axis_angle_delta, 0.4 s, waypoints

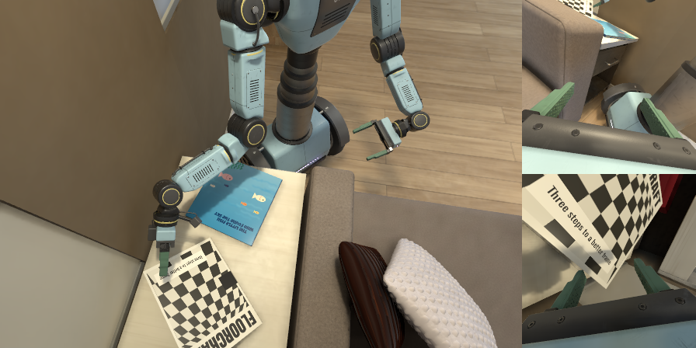R 309 -742 666, 59 -57 -57, 67 -5 74, 80. L 325 68 577, -30 -91 -29, -95 28 11, 110. Camera 585 -574 1505, -37 24 -90, 58 82 -2

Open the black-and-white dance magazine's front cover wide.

right position: 1.0 3.9 3.2; rotation: -0.30 0.31 0.90 30.8; gripper: 8.0
left position: 0.0 0.0 0.0
